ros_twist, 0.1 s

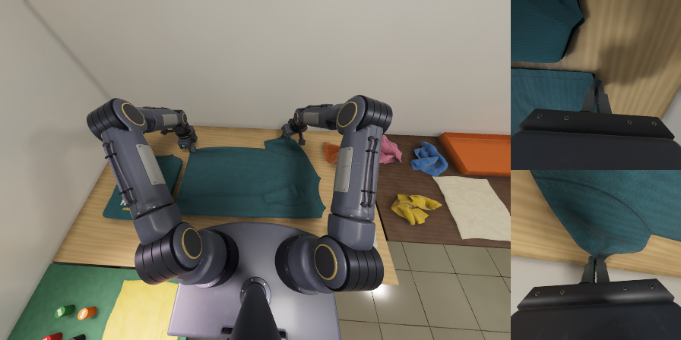R 671 -142 828, 35 13 -93, -34 94 0, 3. L 575 363 800, 4 0 -100, 100 -1 4, 5. Base. Head 3 60. Camera 41 4 1544, 49 2 -87, 5 -100 0

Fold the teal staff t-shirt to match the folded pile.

right_twist: {linear: {x: -0.080, y: -0.006, z: 0.081}, angular: {x: -0.05, y: 0.07, z: -0.13}}
right_gripper: {position: 0.000}
left_twist: {linear: {x: -0.033, y: -0.001, z: 0.034}, angular: {x: 0.01, y: -0.22, z: 0.00}}
left_gripper: {position: 0.007}
cmd_vel: {linear: {x: 0.000, y: 0.000}, angular: {z: 0.00}}
head: {pan: 0.00, tilt: 0.00}
